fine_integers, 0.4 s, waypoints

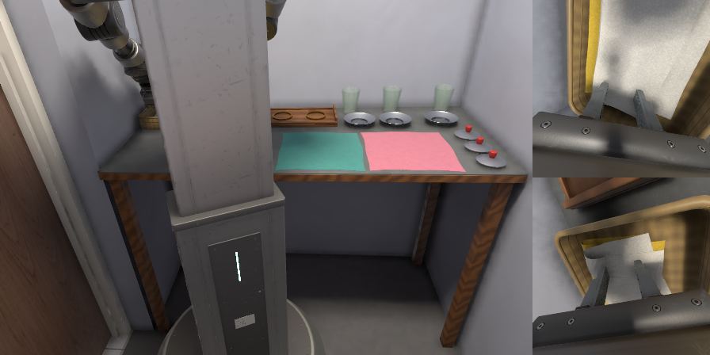R 597 -87 32, 38 -18 -91, -83 37 -42, 40. L 669 69 33, 38 -16 -91, -83 38 -42, 40. Base. Camera -692 89 511, 82 -25 -52, -32 -95 -5
59704,-8728,3232,-15500,24040,-5369,4002,66913,6914,3339,-15489,24005,-5180,4023,0,0,0

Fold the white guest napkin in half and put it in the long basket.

59712,-8734,3190,-15491,24036,-5373,4015,65838,7249,3502,-15689,24285,-4742,2823,0,-1,-3
